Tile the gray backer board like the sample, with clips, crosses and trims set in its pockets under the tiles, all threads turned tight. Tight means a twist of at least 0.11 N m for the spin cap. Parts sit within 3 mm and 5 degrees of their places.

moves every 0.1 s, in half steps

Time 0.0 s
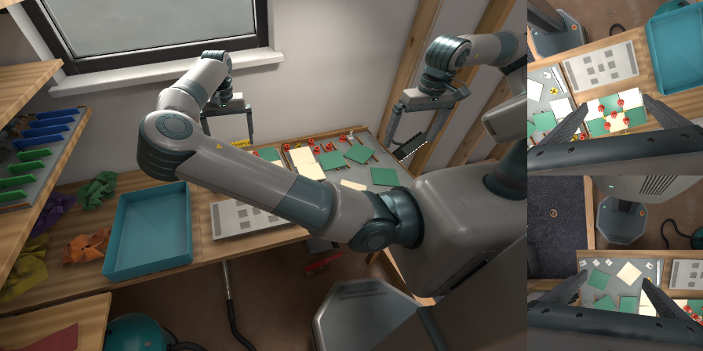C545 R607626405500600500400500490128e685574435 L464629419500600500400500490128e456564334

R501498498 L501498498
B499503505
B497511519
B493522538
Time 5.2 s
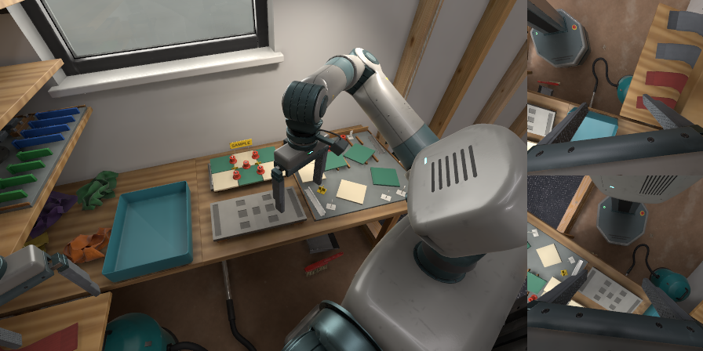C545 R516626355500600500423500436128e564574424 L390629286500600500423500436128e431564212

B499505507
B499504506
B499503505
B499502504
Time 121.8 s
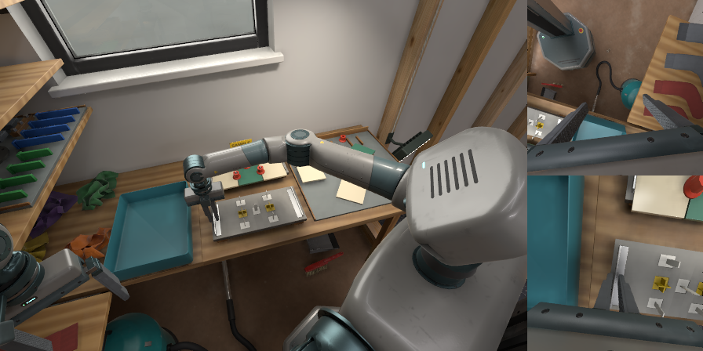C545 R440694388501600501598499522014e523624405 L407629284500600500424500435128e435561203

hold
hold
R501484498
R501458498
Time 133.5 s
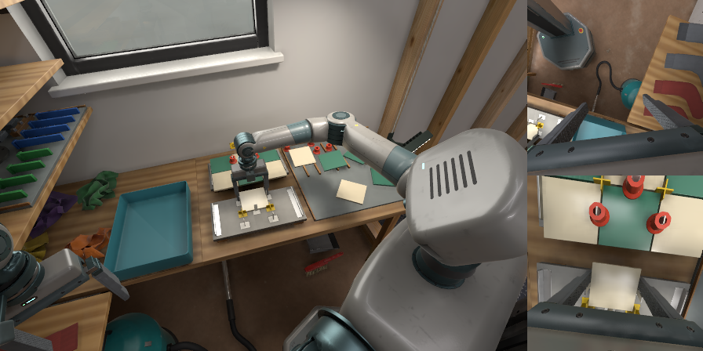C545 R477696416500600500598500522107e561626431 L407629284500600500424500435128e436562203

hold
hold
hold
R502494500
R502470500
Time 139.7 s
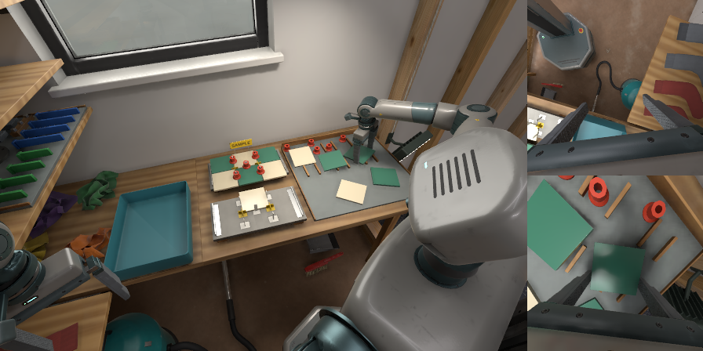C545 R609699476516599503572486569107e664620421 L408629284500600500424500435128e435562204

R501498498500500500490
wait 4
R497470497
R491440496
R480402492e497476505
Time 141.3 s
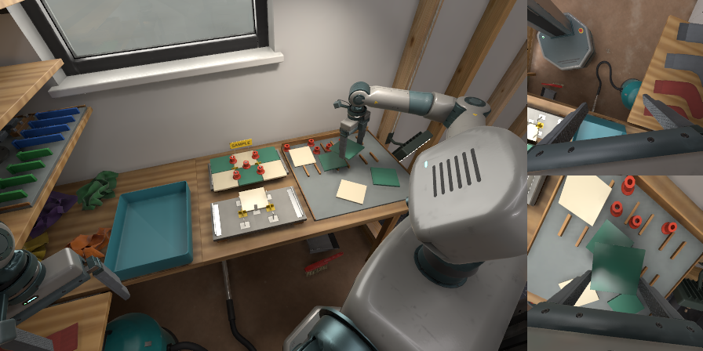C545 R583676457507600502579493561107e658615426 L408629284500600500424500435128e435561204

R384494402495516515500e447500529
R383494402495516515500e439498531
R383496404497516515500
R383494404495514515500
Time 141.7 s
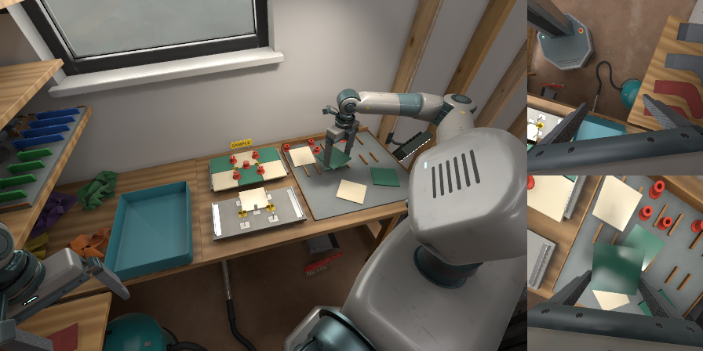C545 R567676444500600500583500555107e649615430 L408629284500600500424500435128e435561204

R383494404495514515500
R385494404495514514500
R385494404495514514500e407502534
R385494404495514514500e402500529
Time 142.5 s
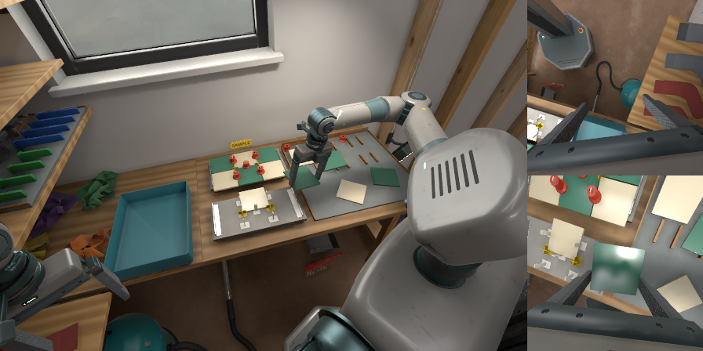C545 R527675412484599497591516539107e618616440 L408629284500600500424500435128e436562204

R385492404493514514500
R385494404493514514500
R387494403493514514500
R385492404493514514500
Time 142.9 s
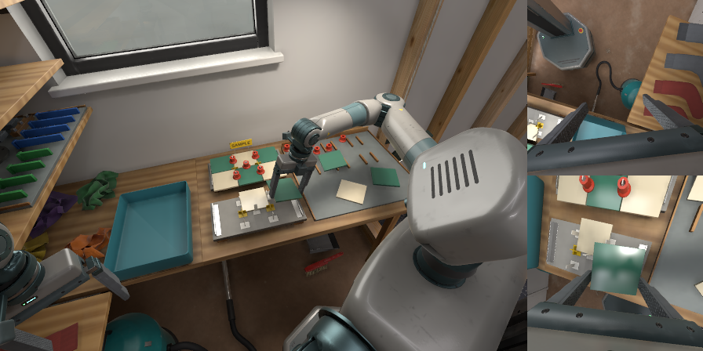C545 R508674396477597494592524531107e598617441 L408629284500600500424500435128e435561204

R387492405493514514500e371508485
R393498410493514514500e380510479
R405506420493512514500 Le497500505
R433518442
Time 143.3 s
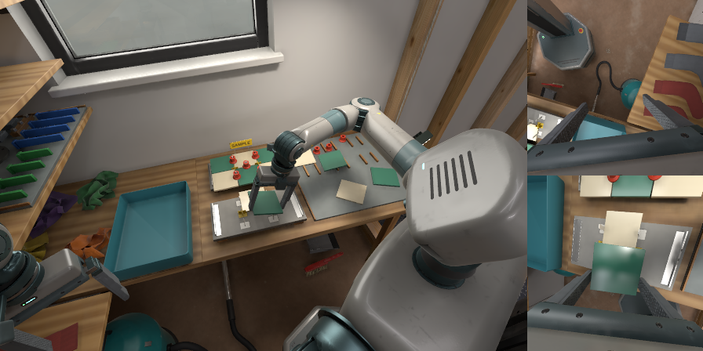C545 R490674382469595493592531523107e578618438 L407629284500600500424500435128e436561204

R463532466497504507500
R484526485
R497516497
hold
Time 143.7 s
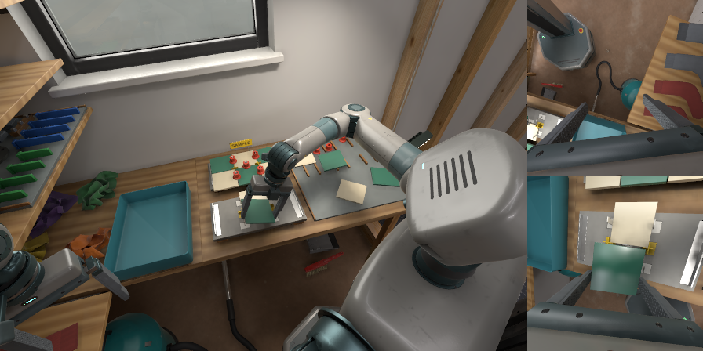C545 R485678377467594492592534521107e573623436 L408629284500600500424500435128e435562204

hold
hold
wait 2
R504496501
R505496503
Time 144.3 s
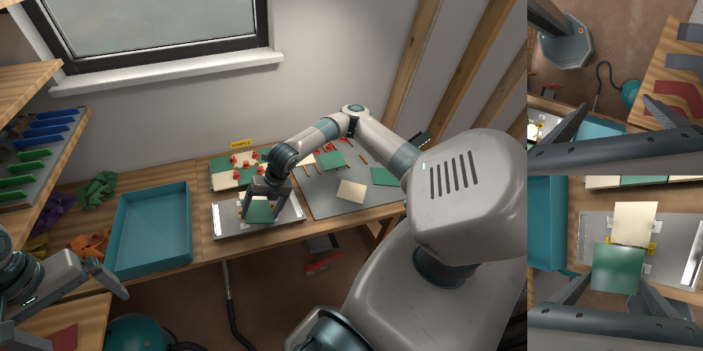C545 R485679378467594492592534521107e573623436 L407629284500600500424500435128e435562204

hold
hold
hold
R504514501499500502500
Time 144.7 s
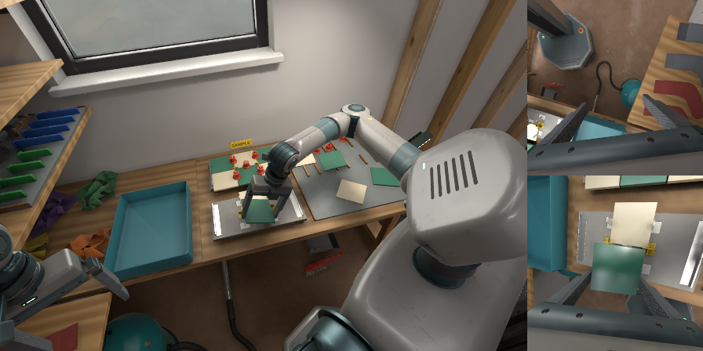C545 R485679378467594492592534521107e573623436 L407629284500600500424500435128e435562204

R504530501
R506546499
R504550499e508532500
R504544499e506528499
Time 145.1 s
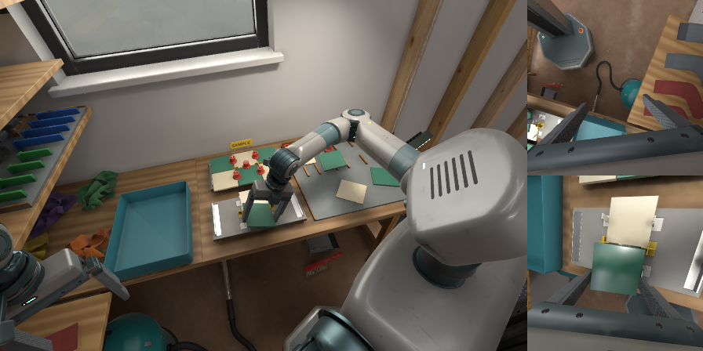C545 R485686378466594491591535520107e574627436 L408629284500600500424500435128e435562204

R504536499500500500500e501520498
R504526499500500492500
R502518500503500485500
R504512501506500480500
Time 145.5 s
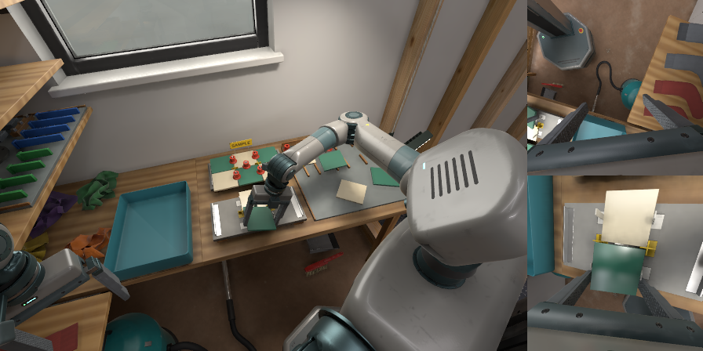C545 R485690378469595492593532520107e573629436 L408629284500600500424500435128e435562204

R506508501506500480500
R506508501505500478500
R504510501505500476500
R504514501506500472500
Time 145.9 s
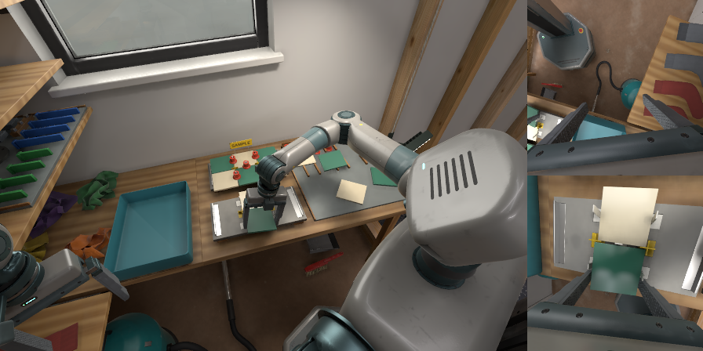C545 R486692378483598494596518522107e566627434 L407629284500600500424500435128e435562203

R502514501508502471500
R502512501508502473500
R502508501505502478500
R502506501503500487500
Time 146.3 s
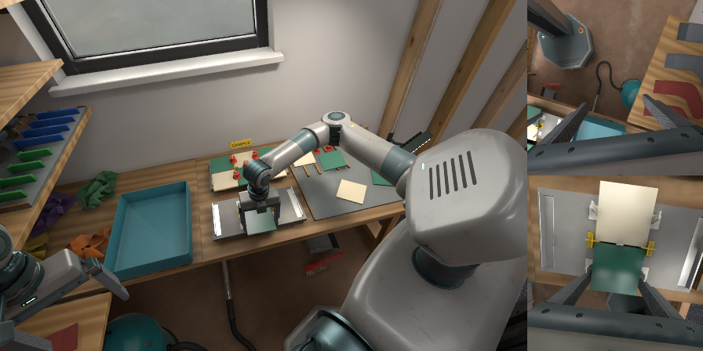C545 R486695378497600498598503521107e557625430 L407629284500600500424500435128e435562204

R501502504
R501502504
hold
R502500501
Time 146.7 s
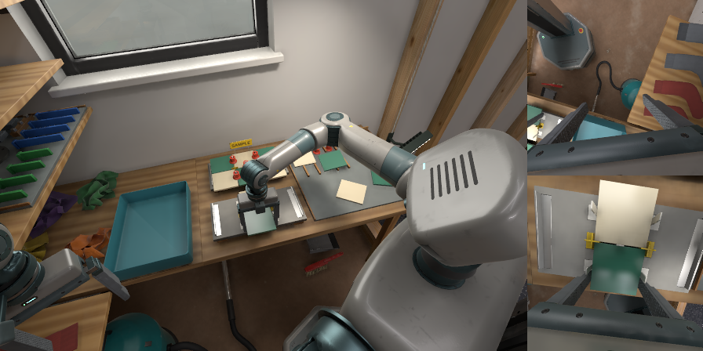C545 R486695379499600499598501522107e555625429 L408629284500600500424500435128e435562204

hold
hold
R502500500500500500511
hold
R502500500
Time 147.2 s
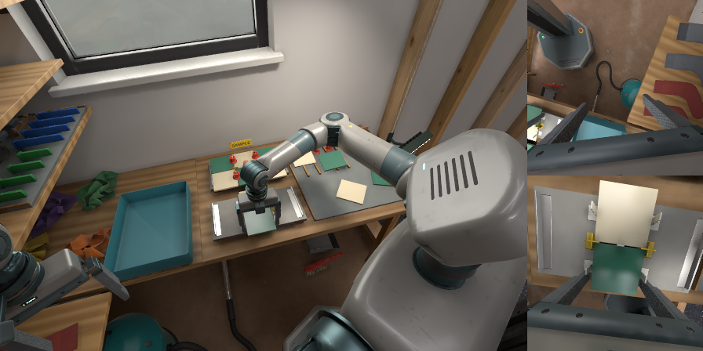C545 R485696379499600499598501522118e555625429 L407629284500600500424500435128e435562204

hold
R502484500
R502458500
R504422501500500500500
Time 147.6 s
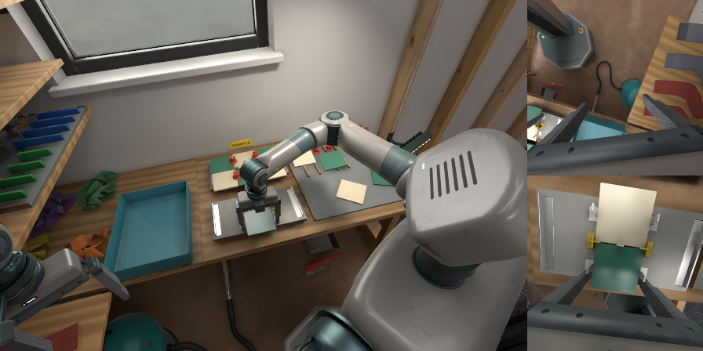C545 R485692379499600499598501522118e555624429 L407629284500600500424500435128e435562204

R505388505502498500500
R521384520501490498500
R544400547503478495500
R567436575503466493500
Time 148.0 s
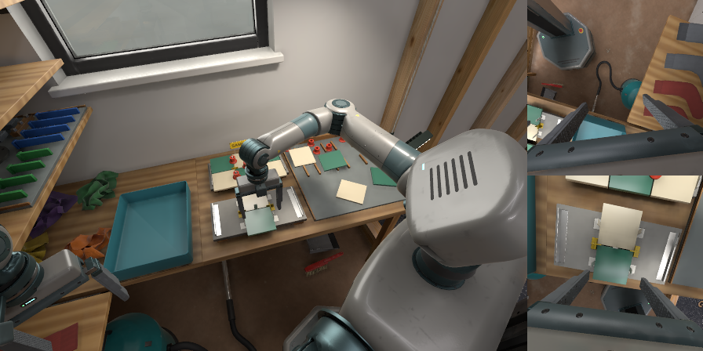C545 R488677381500600500597500526118e557614430 L407629284500600500424500435128e435562204

R584468593501456494500e593476536
R589490600501452494500
R592502604500450492500
R592506604500450492500
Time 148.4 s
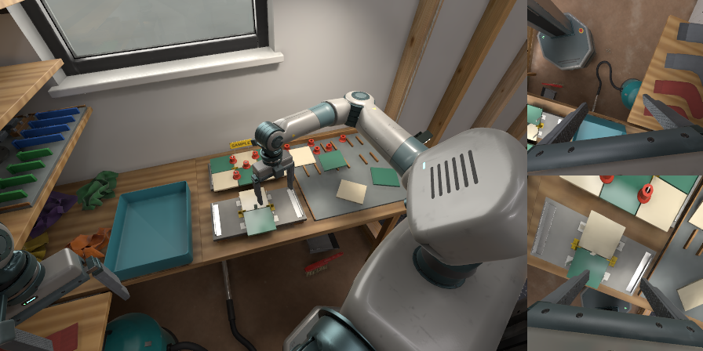C545 R501673397504600501587497549118e573611436 L408629284500600500424500435128e435562204

R592506604500450492500
R590506604498450492500
R592506604498452492500
R592506604498452492500
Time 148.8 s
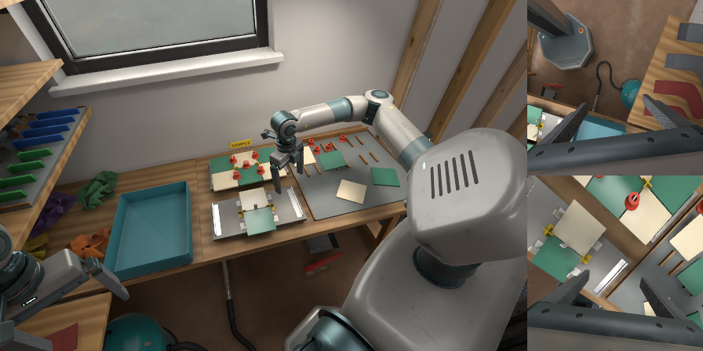C545 R517675416508600502567493574118e590613440 L408629284500600500424500435128e435562203

R592506604498450492500
R592506604498450492500
R593506606496450493500e586498498
R591506606496452493500
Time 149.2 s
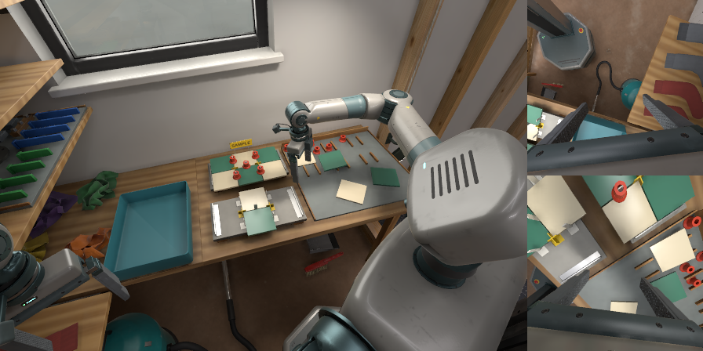C545 R531676433511599502544493589118e606614441 L408629284500600500424500435128e435562203

R592506604496450491500
R592506604496450491500
R592506604496450491500
R592506604496450491500
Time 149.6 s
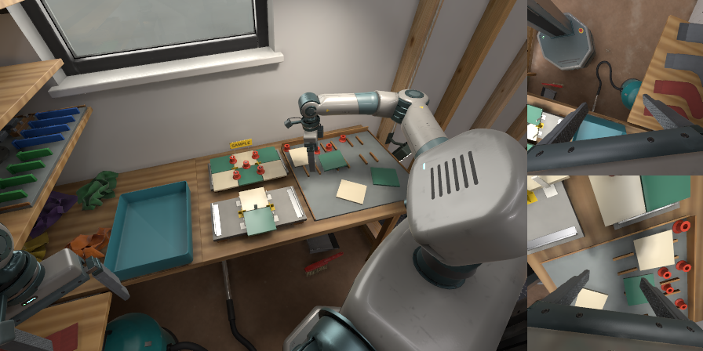C545 R546677450515599503518494598118e619614439 L408629284500600500424500435128e435562203

R590506604494452491500
R586518597494454493500
R580538586494460493500
R566554563497470495500e532512495
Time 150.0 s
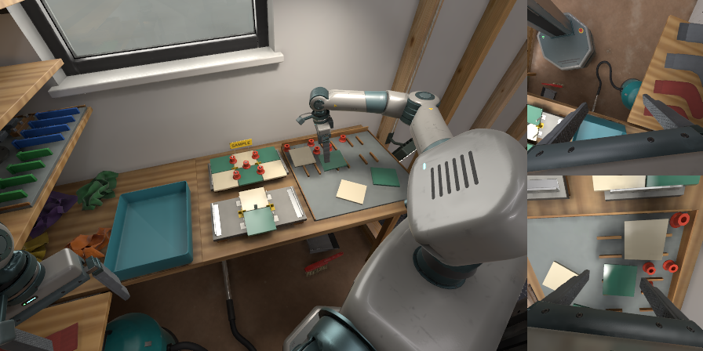C545 R559681465518598503493498600118e627615438 L408629284500600500424500435128e435562204

R546558538e518514496
R525546519501492498500e508510498
R512528506e502510500
Re498506500
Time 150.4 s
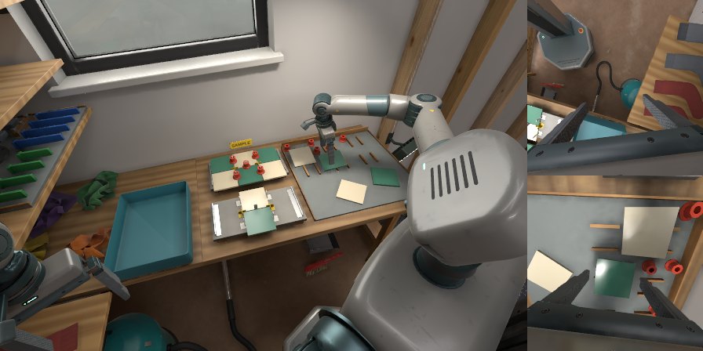C545 R563688469520598504488498599118e630617437 L408629284500600500424500435128e435562204

hold
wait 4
R500498498
R499498496
hold
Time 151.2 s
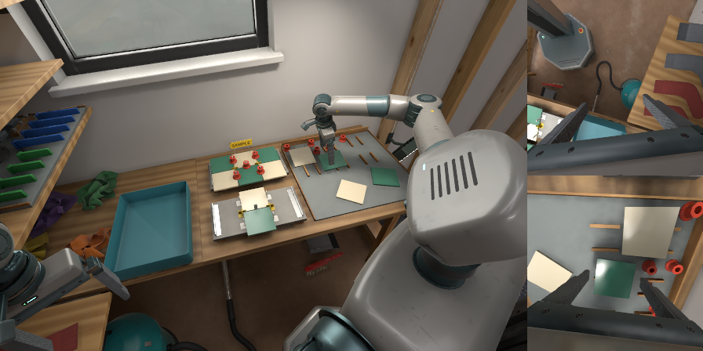C545 R563689469520598505488498599118e630617437 L408629284500600500424500435128e436562204

hold
hold
R519502502
R536506504
R541518507
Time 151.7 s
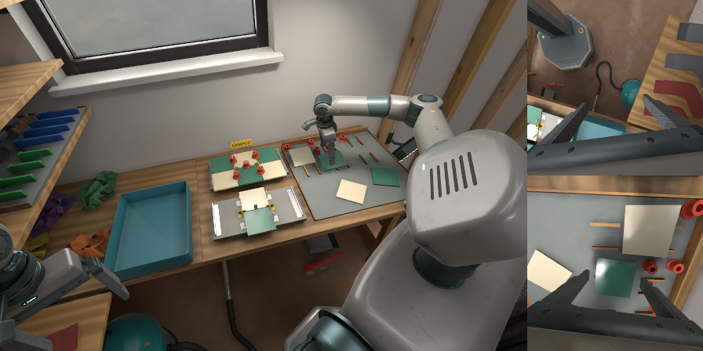C545 R565689469520598505488498599118e632618437 L408629284500600500424500435128e436562204

R534528504
R521536503
R515542503
R511540502
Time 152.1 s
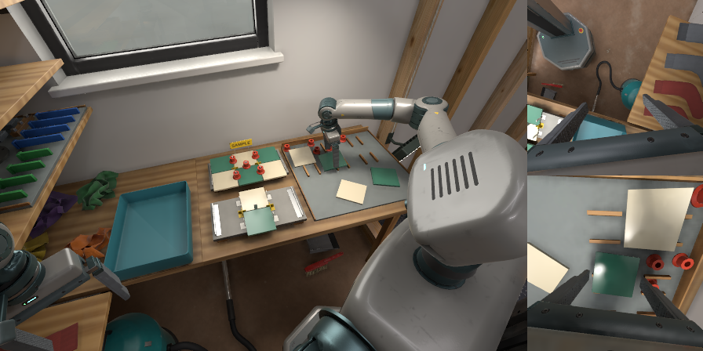C545 R570694470520598505488498599118e635620436 L408629284500600500424500435128e436562204

R510536500
R506524499
hold
hold
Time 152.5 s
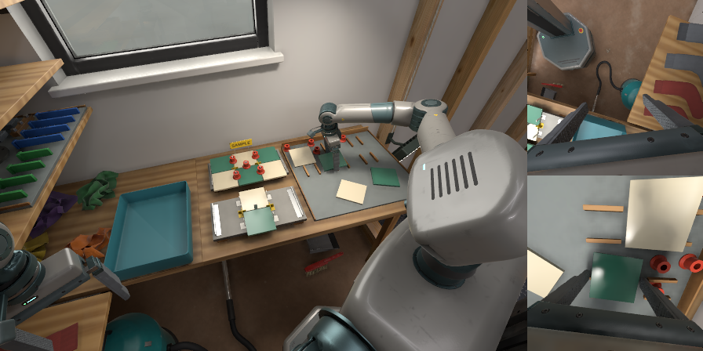C545 R571699470520598505488498599118e636622435 L408629284500600500424500435128e436562204

R502498500500500502460
R502498500500500502460
R502498500500500500460
R501498498500500500490
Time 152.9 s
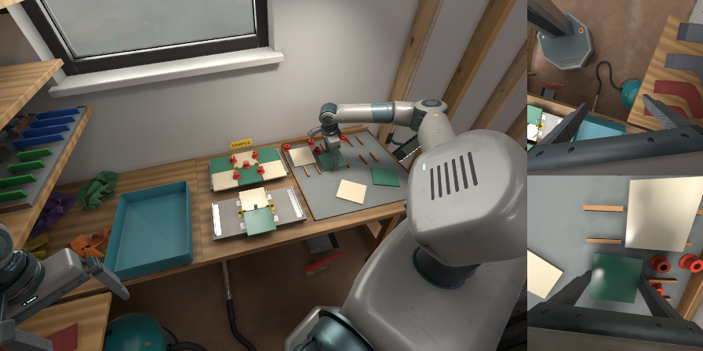C545 R571699470519598504488498599107e636622435 L408629284500600500424500435128e436562204

R501498498500500500490
R500498498500500500490
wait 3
R502498500
hold
hold
R496470499
R489440496
